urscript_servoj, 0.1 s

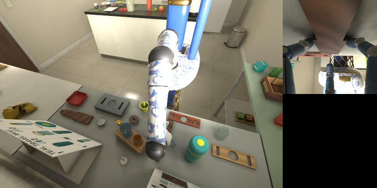R joints -7 72 7 63 3 86 131, 474 115 29, -66 2 -75, -39 -87 31, 72, tips 0 -43 147, 38 22 147, -38 22 147. Torso joints 586. Base. Camera 799 148 679, -62 -29 -73, -37 93 -5
servoj([-0.1255, 1.2529, 0.1167, 1.0909, 0.0444, 1.4994, 2.2857])
rq_move(127)
set_thumb([0.000, -0.043, 0.147])
set_index([0.038, 0.022, 0.147])
set_middle([-0.038, 0.022, 0.147])
set_torso([0.586])
set_base([0.000, 0.000, 0.0000])

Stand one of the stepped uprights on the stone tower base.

servoj([-0.1234, 1.2539, 0.1183, 1.0918, 0.0458, 1.4986, 2.2828])
rq_move(142)
set_thumb([0.000, -0.040, 0.146])
set_index([0.033, 0.019, 0.146])
set_middle([-0.033, 0.019, 0.147])
set_base([0.000, 0.000, 0.0001])
